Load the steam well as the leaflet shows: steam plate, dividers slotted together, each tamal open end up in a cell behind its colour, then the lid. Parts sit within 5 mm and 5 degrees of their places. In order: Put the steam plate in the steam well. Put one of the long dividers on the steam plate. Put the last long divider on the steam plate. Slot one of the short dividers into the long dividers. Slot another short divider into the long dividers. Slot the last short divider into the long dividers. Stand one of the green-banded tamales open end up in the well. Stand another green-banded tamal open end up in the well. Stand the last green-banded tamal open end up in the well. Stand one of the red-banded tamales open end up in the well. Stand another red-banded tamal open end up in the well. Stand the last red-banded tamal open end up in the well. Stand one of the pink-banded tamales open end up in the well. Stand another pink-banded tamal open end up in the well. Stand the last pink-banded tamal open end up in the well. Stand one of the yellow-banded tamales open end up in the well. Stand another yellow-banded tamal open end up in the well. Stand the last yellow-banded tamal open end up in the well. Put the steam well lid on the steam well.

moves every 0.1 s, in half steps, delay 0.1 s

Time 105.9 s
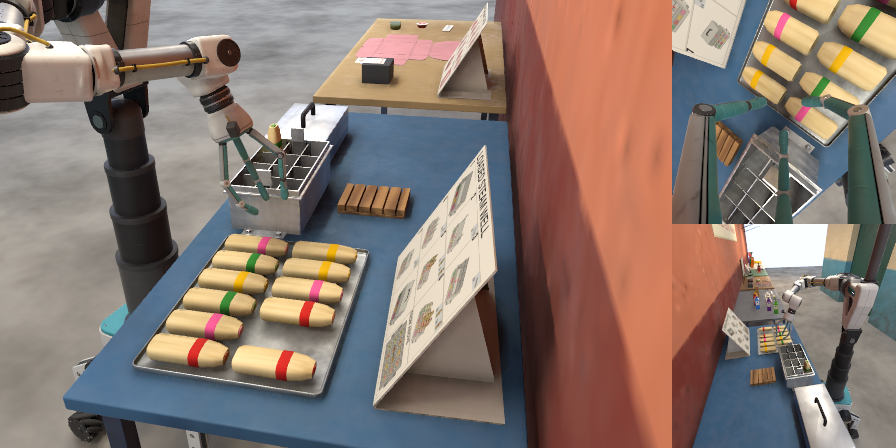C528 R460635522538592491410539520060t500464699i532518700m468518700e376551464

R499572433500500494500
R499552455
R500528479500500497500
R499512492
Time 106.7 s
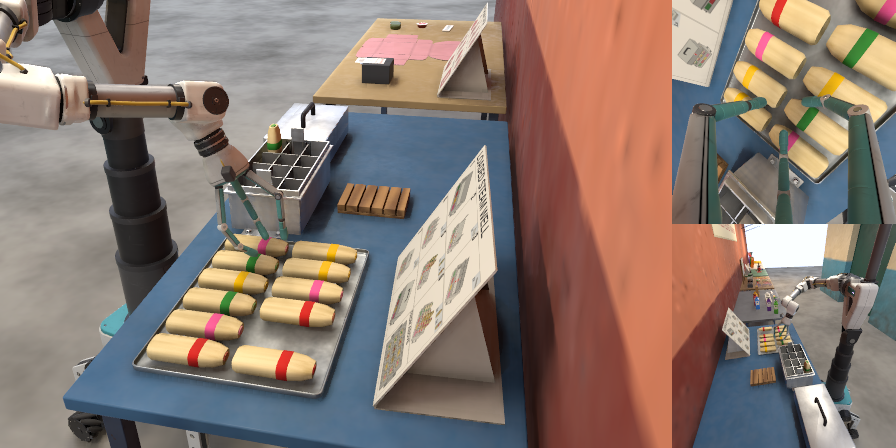C528 R460648509541591491412542520060t500464699i532518700m468518700e365555463

hold
hold
R502496504
hold
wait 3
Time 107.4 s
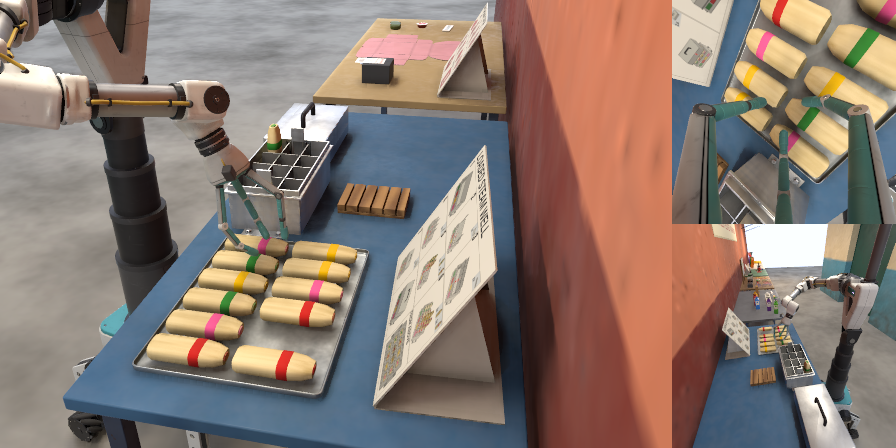C528 R461648510541591491412542520060t500464699i532518700m468518700e366555463

R497506503
R497516503
R495530503
R495540503500502500500
R495548503
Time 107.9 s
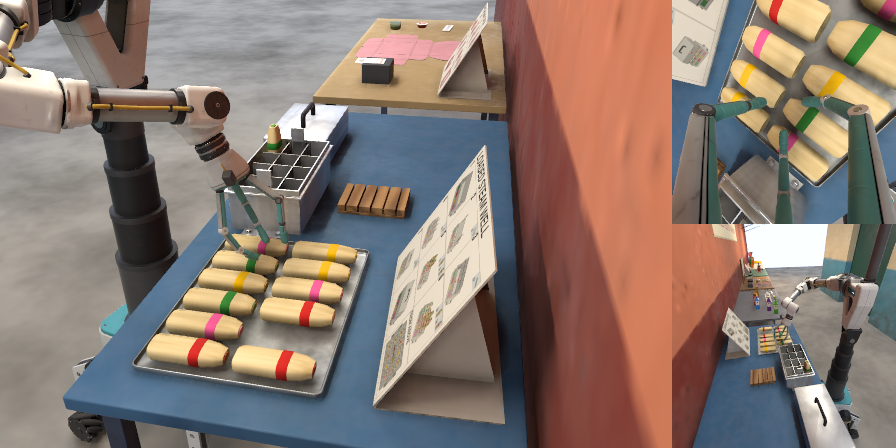C528 R460652510541591491412542520060t500464699i532518700m468518700e366557463

R496550502t500502500i498499500m503499499
R499540502t500505500i496497500m505498499
R499528502i496497500m505498500
R499514504t500504500i496498500m504498500
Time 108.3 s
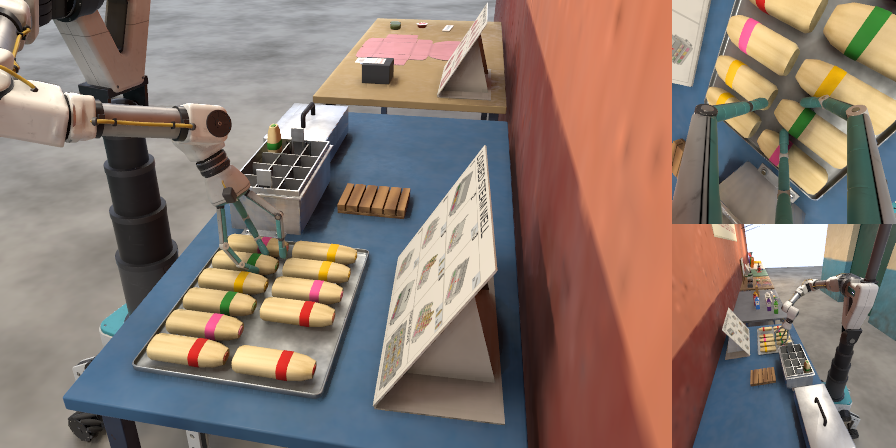C528 R460659510541591491412542521054t500467699i530516700m471516699e367560464

Rt500502499i495498499m504498499
Rt500506498i490496497m509496497
R499502502m509496498
Ri490497498
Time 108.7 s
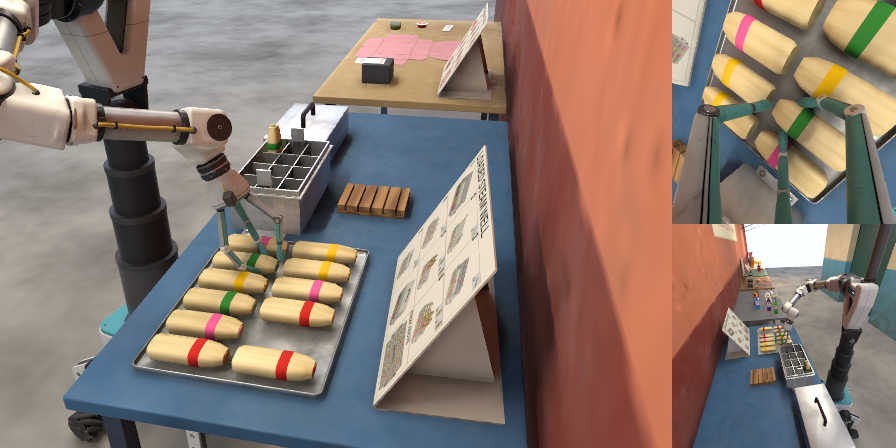C528 R460661510541591490412542521046t500473698i528513699m473513698e367561464

hold
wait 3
R500496503e500490497
R503482503502500504500
R504466501502500510500
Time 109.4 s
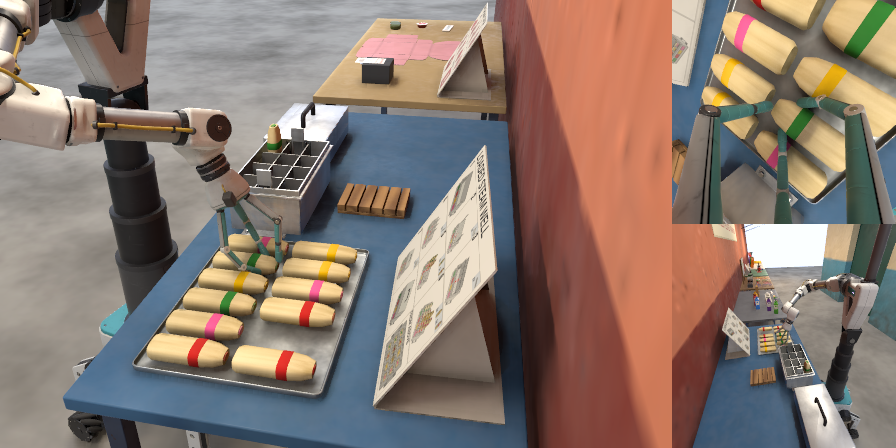C528 R460661510541591490412542521044t500475697i527512698m473512698e367561464

R507446501502500513500
R503434503503500515500
R495426506504500514500
R479426509503500515500
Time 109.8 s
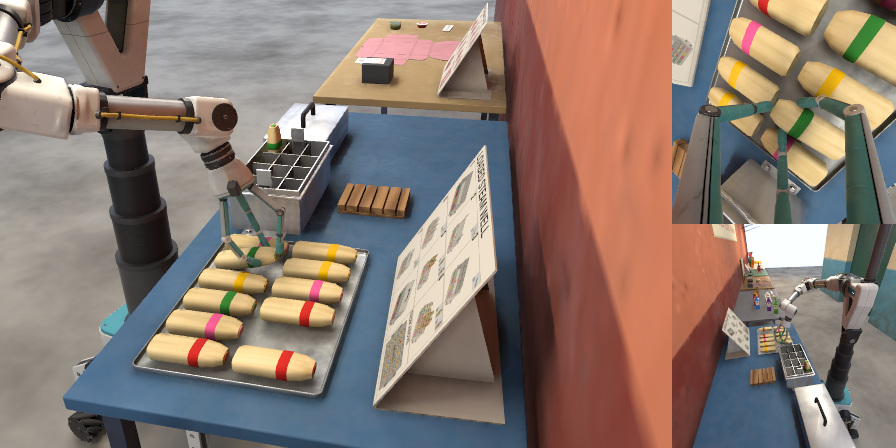C528 R460654510536593492409537521044t500475697i527513699m473512699e369557464

R456432512503500515500
R433440517503500515500
R417456521503500515500
R411470521503500515500e452478488
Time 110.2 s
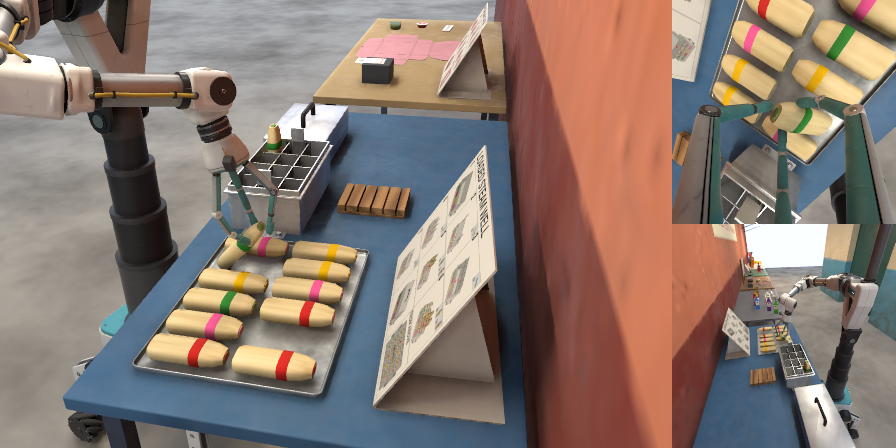C528 R454643511528596494407528522044t500475697i527512699m473512699e367551462

R418484522503500515500t500496502i499503501m501503501
R432494518503500515500m502504501
R456500512i498503501
R478500507502500507500i497502500
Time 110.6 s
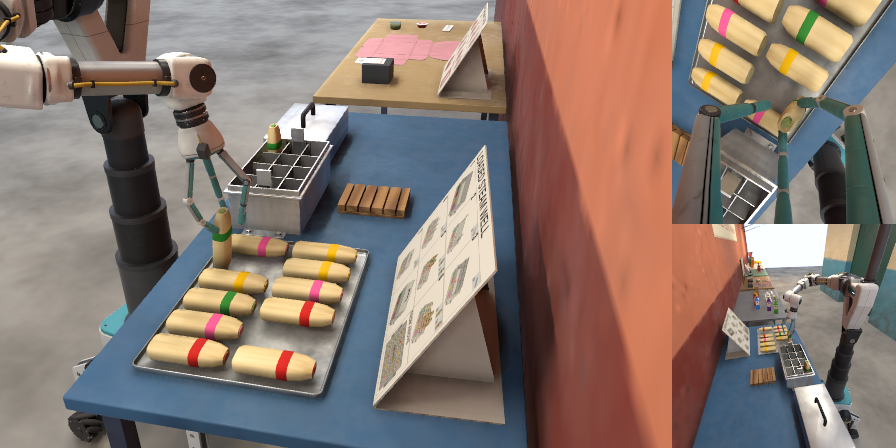C528 R440640514520598495405520522048t500471699i527515700m472515700e361549461

Ri497501500m503501500
Rm504501500
R500500503i496500500
hold
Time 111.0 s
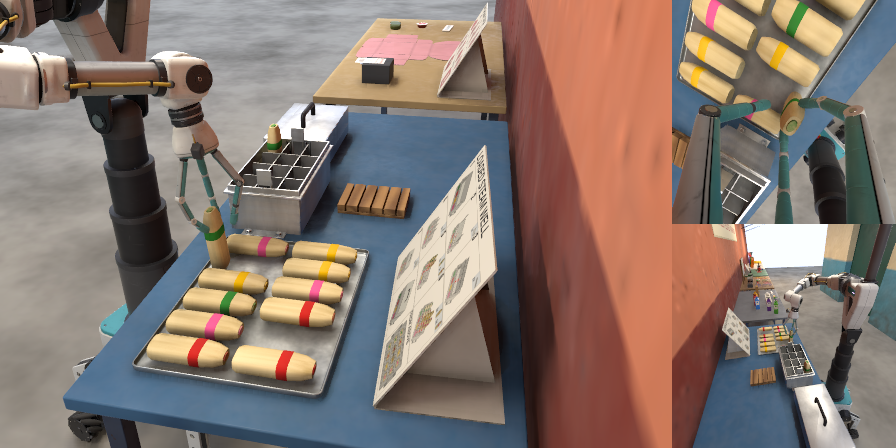C528 R437640515517598496404517522049t500471699i528516700m472516700e360549461

R503500503m505500499
R506500502i495500499m505499499
R510500501
R512502502m506499499
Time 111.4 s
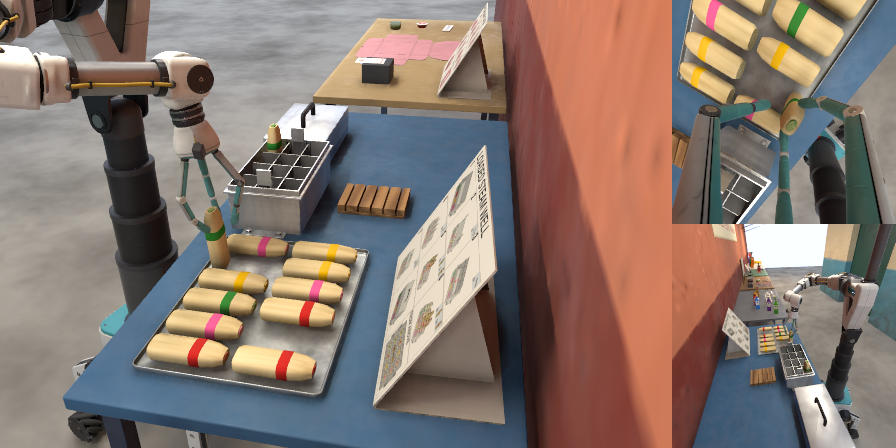C528 R437640515517599496404517522048t500471699i527515700m473516700e360549461

Rt500494500i500503499m500503499
Rt500492500i502505499m498504499
Rt500494500i503505499m497504499
Rm497503500
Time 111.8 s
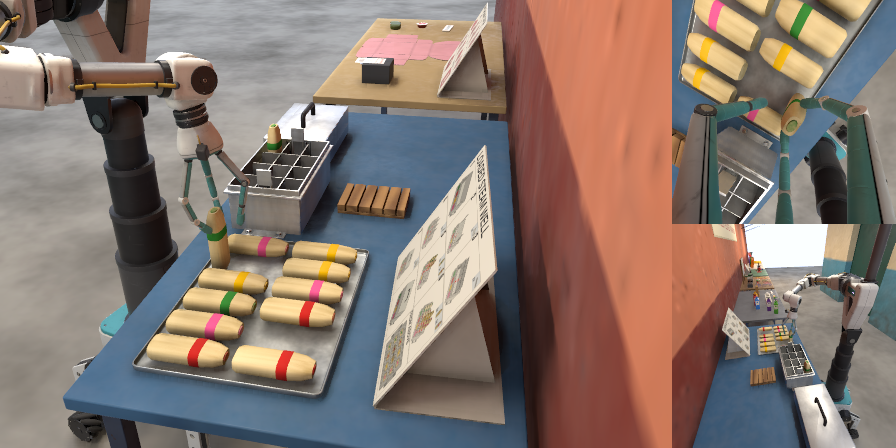C528 R439640515517599496404517522057t500464699i529519699m471518699e361549461

R497494503500494503500i502501500m497500500
R496488502499486507500i501499501m498499501
R493482502501478514500i501498501
R492478503500470518500
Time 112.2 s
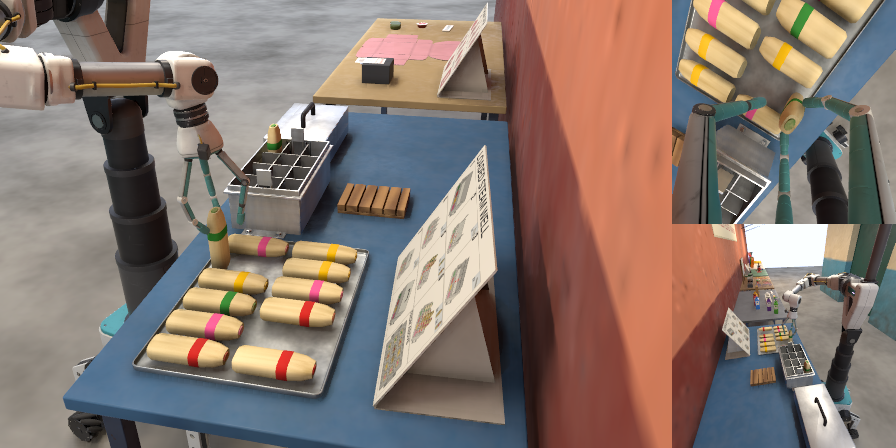C528 R438640515515599497403515518061t500463699i532520699m468519699e362549461

R492482503503466521500t500504500i496497500m504497500
R495488503503464521500i495497499m505497499
R497496500505464522500t500501500i499499500m501499500
R498504499505462522500t500503500i497498500m503498500
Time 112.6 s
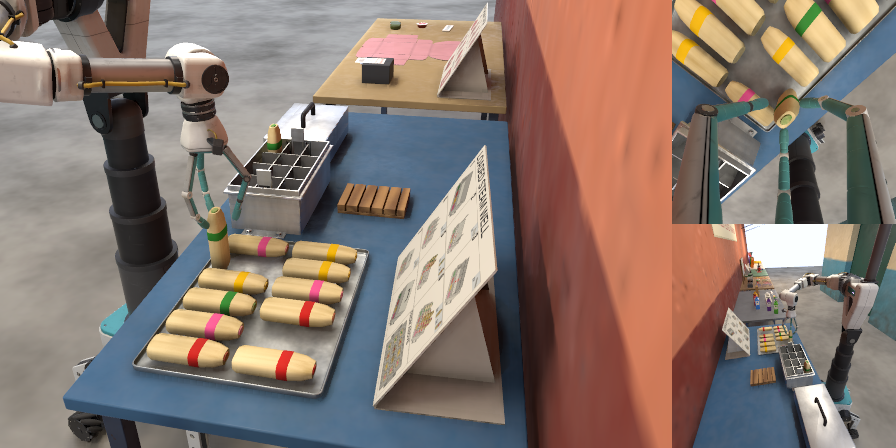C528 R436637515503600500400503499053t500467699i528516699m472516699e365547462

R500508497507464522500t500508498i491494498m510494498
R501510498506464521500t500502500i497498500m503498500e529502506
R501508498506470518500t500497501i503502501m497502501e530498508
R501504498504478514500t500496501e522500505
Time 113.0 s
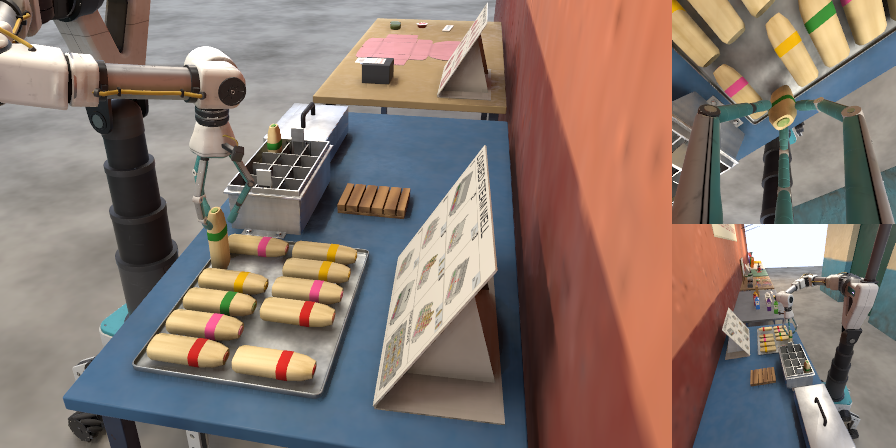C528 R435639514490599503403491478043t500470699i523513699m477513699e371548463

R500502500502486507500
hold
hold
hold
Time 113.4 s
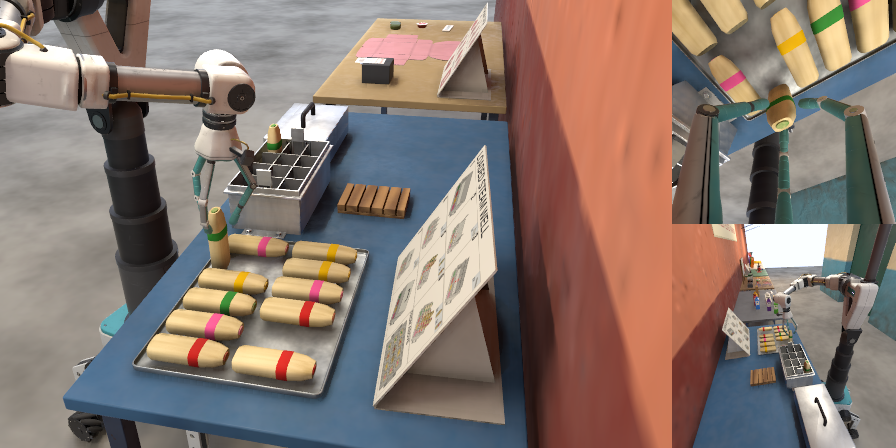C528 R435639514485599504406487470051t500468699i527516700m473516700e374548464

Rt500505500i495497500m505497500
Rt500511500i490494500m510494500
Rt500512500i489494500m511494500
Rt500512500i490494500m510494500
Rt500502499i495497498m505497498
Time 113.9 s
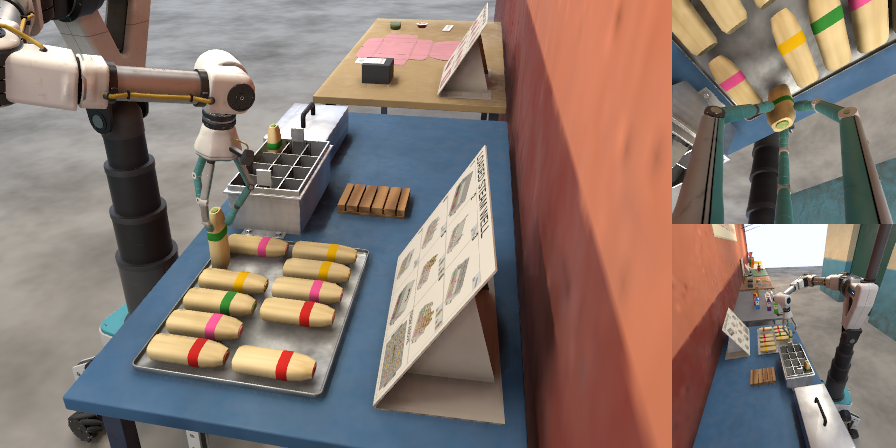C528 R435639514485599503406487470031t500478699i519511700m481511700e374548464

Rt500506497i489493495m512493495
Rt500512495i482490492m518489492
Rt500514495
hold
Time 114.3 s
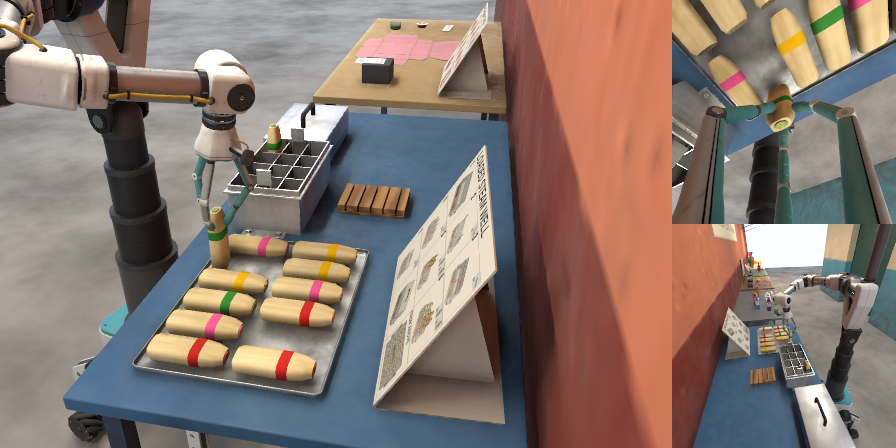C528 R435640514486599503406487470026t500480699i517509699m483509699e374548464

Rt500512496m517490493
hold
hold
R500482503
R499462504
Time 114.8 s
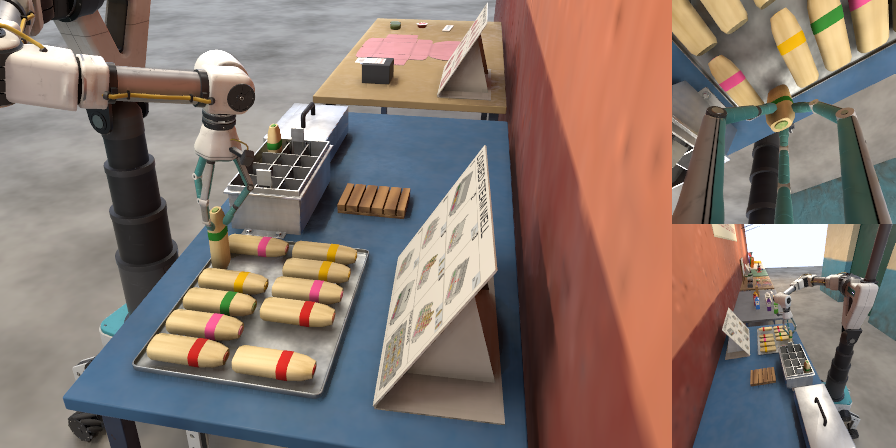C528 R435640514485599503406487470025t500481698i516509699m484509699e374548464

R504430514
R506402526499500502500
R515388550
R523386572e549456513
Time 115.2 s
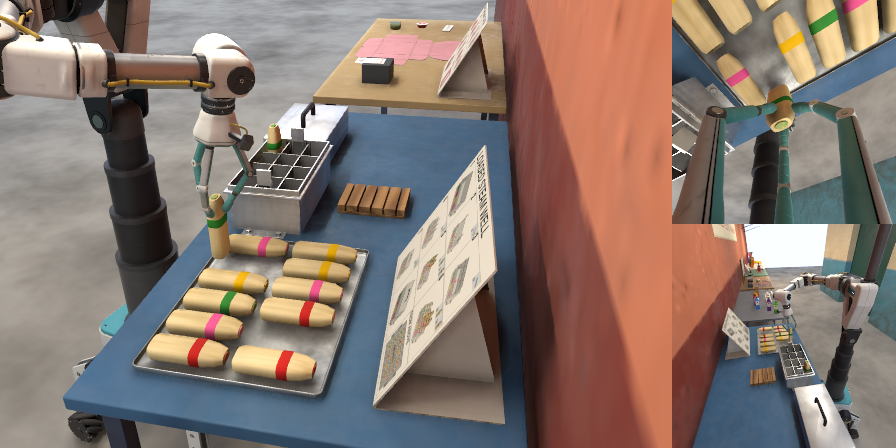C528 R436631515486599503406487470025t500481698i516509699m484509699e374545463

R530396591e571456524
R534404602e579456531
R534416611
R536424618
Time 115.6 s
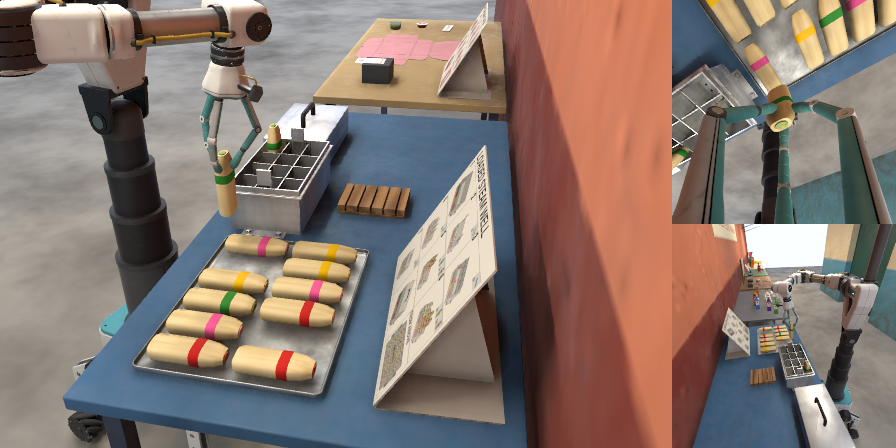C528 R440613528485599503406487470025t500481698i516509699m484509699e386537467

R537436623
R540444626
R540454629
R541460630501500498500
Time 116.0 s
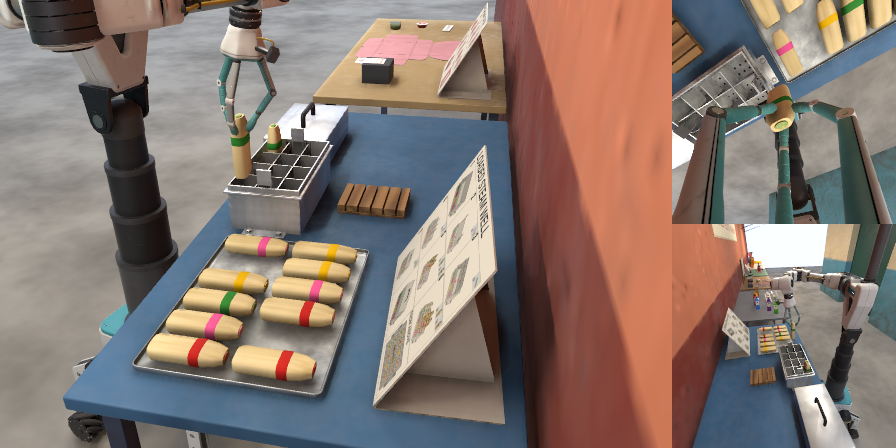C528 R447602548485599503406486470025t500481698i516509699m484509699e403532477

R542470633e591480588
R542478636e585482591
R542488636e581484599
R543494637e576494602
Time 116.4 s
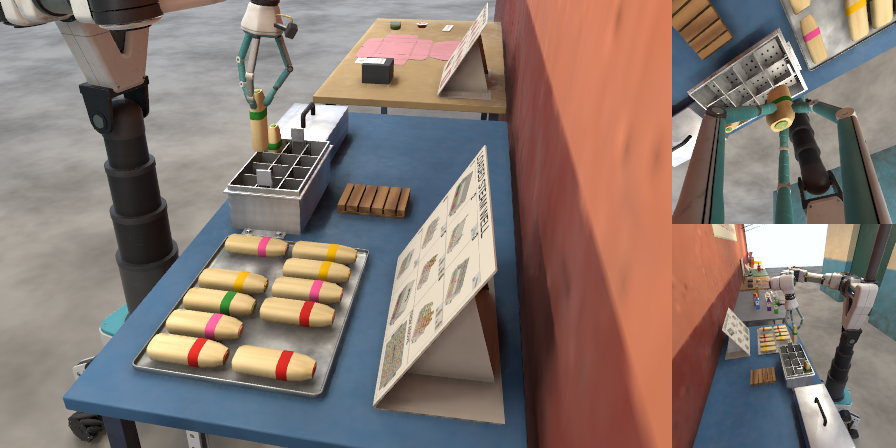C528 R454596570485599503406486470025t500481698i516509699m484509699e420528492

R542504636
R542510636
R539518630
R538522622
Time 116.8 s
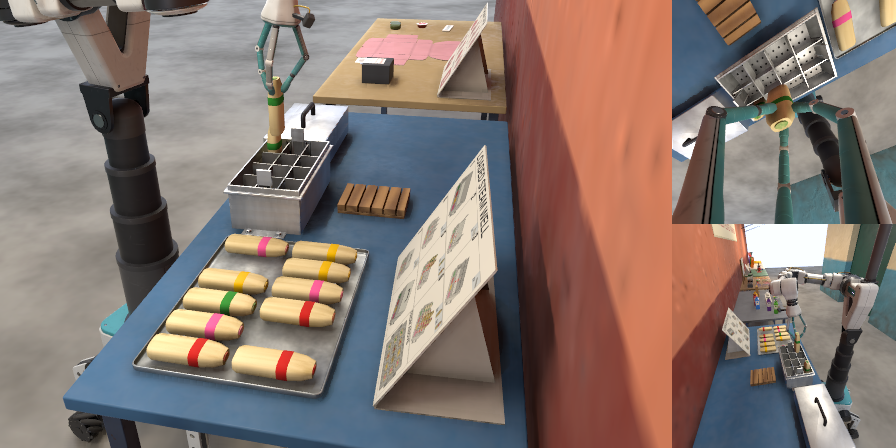C528 R463597595485599503406486470025t500481698i516509699m484509699e435528516

R530522597
R522518569
R510510538
hold
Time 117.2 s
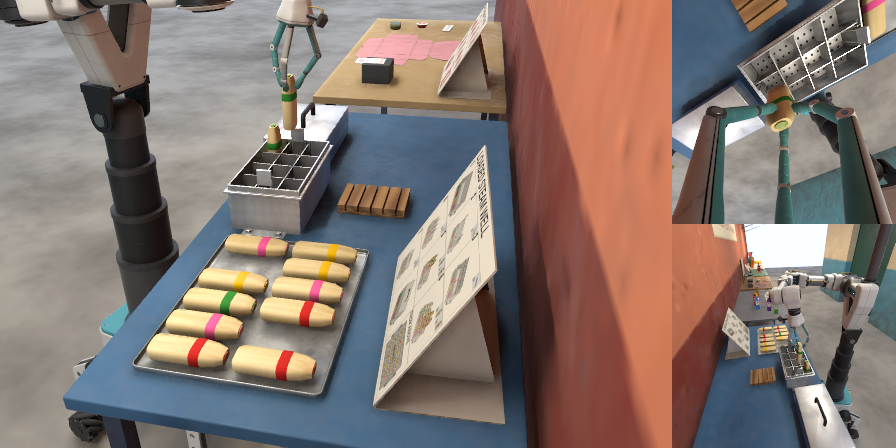C528 R467600610485599503406486470025t500481698i516509699m484509699e440530527

hold
R499496502501500498500t500511497m517489493
hold
hold
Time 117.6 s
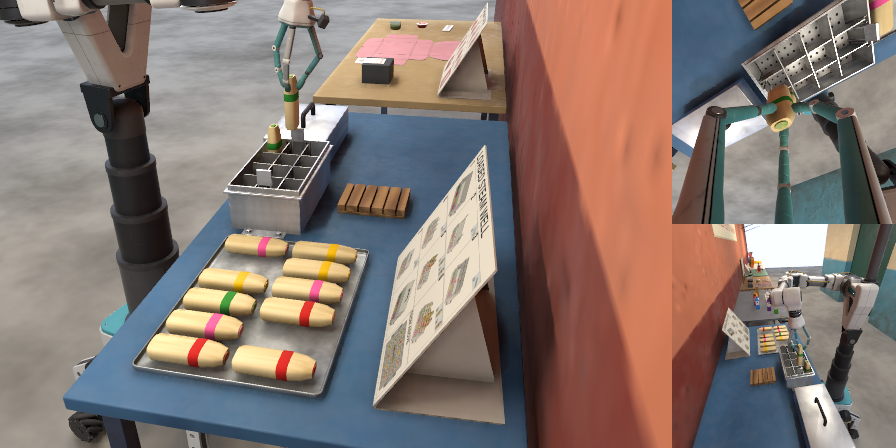C528 R468601612485599503406487470025t500481698i516509699m484509699e440530529

R499512502
R499528502498498499500
R497558500
R499580502500496497500
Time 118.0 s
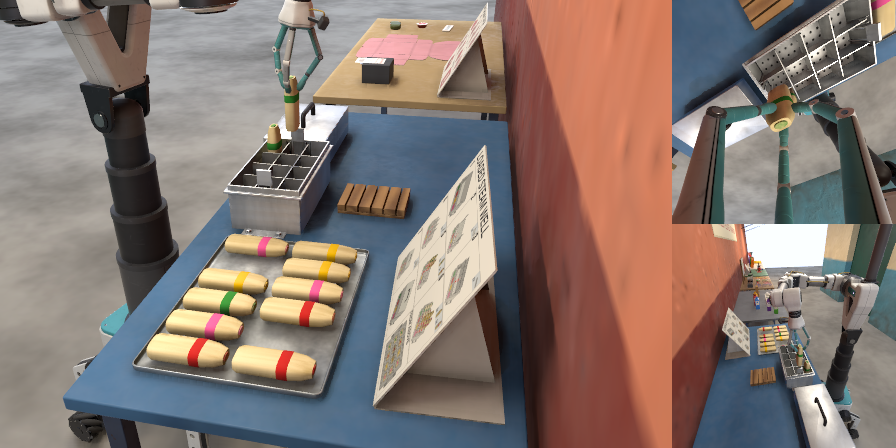C528 R468604611486599503406487469025t500481698i516509699m483509699e440532529

R499602502
R499612502500498497500
R499610502
R497598503
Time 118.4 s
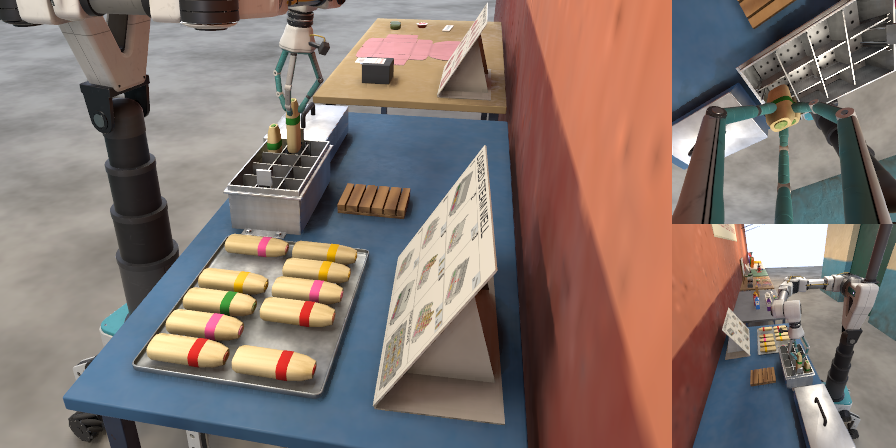C528 R468618611487599503406488468025t500481698i516509699m483509699e441539529

R497570503
R499544502
R500520503
hold
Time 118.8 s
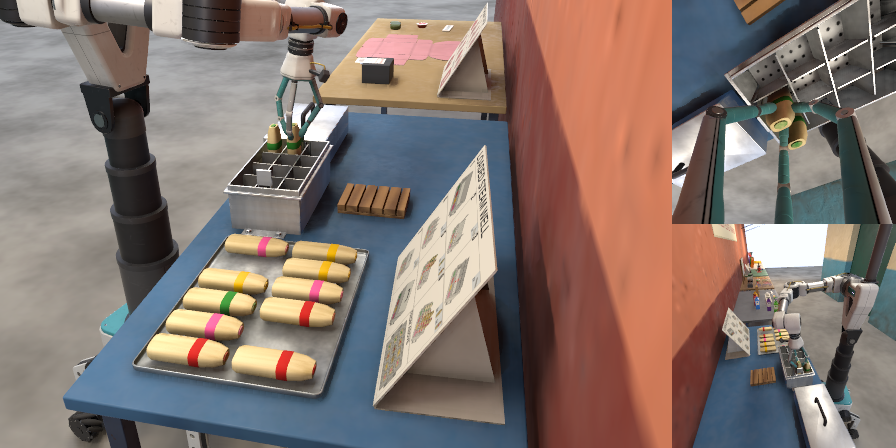C528 R468632611487599503406488468025t500481698i516509699m483509699e440546530

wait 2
R499500502t500506499i492495498m509494497
Rt500499500i500500501m500500501
R499498502i501500500m499500500
Rt500499500i501501500m499501500
Rt500499499i502501499m499501499
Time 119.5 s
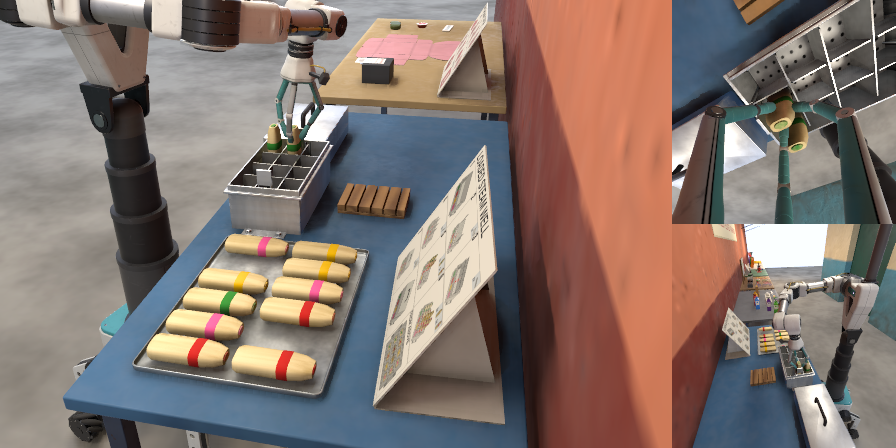C528 R468633611487599503406489468029t500479698i518510699m482510699e440547530

R500496503t500498500i502501500m498501500
R500482503t500494500i505503500m495503500
R499466502t500495501m496502500
R497450503t500491501i508505500m492504500
R497444497t500490501i509505500m491505500
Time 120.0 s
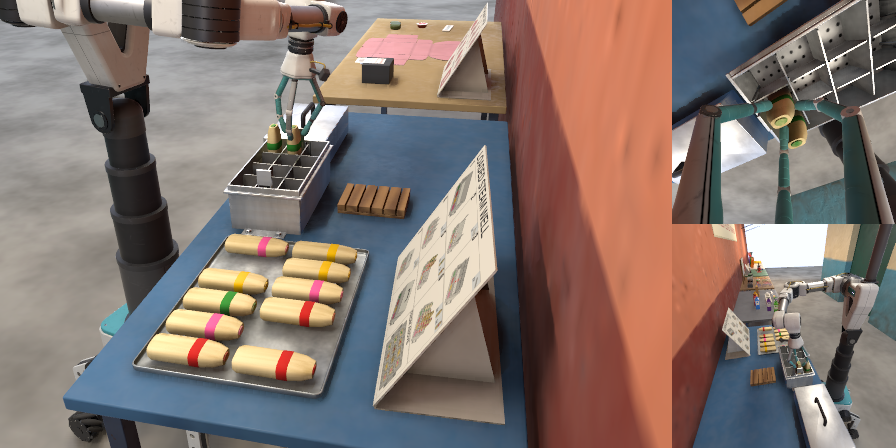C528 R468630611487599503406489468041t500472699i523513699m477513699e440546530

R494448476498502499500t500493500
R492458448497506495500t500497500
R486470412496510489500
R482478385496514486500
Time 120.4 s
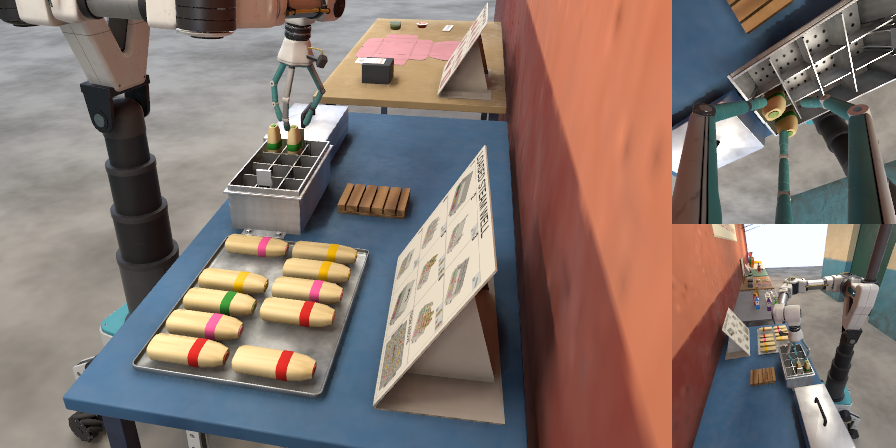C528 R468622606489599502405490470059t500464699i531518699m469518699e440541526

R478486368495516485500
R476492361495518485500
R478498363495516485500
R479502361496516483500
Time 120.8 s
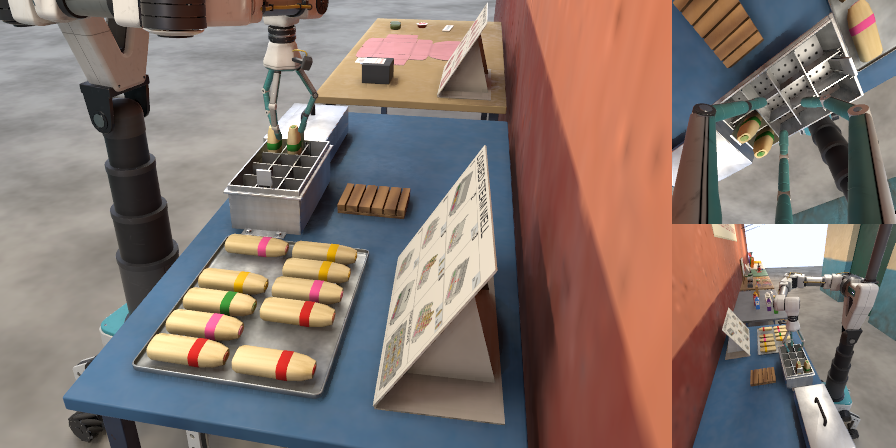C528 R465620584499600500402499479059t500464699i531518699m468518699e431536506

R479504364496516483500
R479508364497516485500e401488394
R478512366497516485500
R479516364497516485500
